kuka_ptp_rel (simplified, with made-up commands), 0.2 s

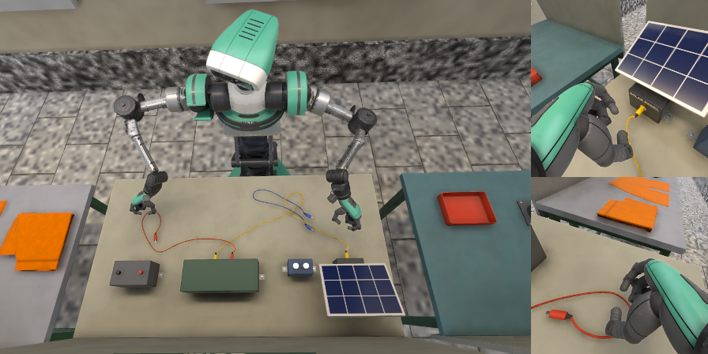R joints 92 87 -104 116 36 -79 141, 469 -481 62, 45 0 -89, 0 -100 0, 16, tips 18 25 107, 18 69 108, 7 43 71, -10 41 61, -22 40 56. L joints 51 70 -40 111 39 -79 103, 568 372 162, 41 -23 -88, -50 -87 0, 16, tips 17 -25 106, 17 -69 108, 6 -44 74, -10 -41 66, -22 -39 60. Torso joints 264. Base. Camera 860 95 1211, -44 -2 -90, 1 100 -3

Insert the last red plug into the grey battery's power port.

R: PTP_REL {A1 0.00, A2 0.16, A3 0.03, A4 0.19, A5 -0.05, A6 -0.03, A7 0.01}
R: GRIP(16.0)
R: SET_ring({ring_x 0.0, ring_y -0.5, ring_z 1.2})
R: SET_little({little_x 0.1, little_y -0.1, little_z 1.2})
L: PTP_REL {A1 -0.07, A2 0.19, A3 0.06, A4 0.21, A5 0.07, A6 0.02, A7 0.11}
L: GRIP(16.2)
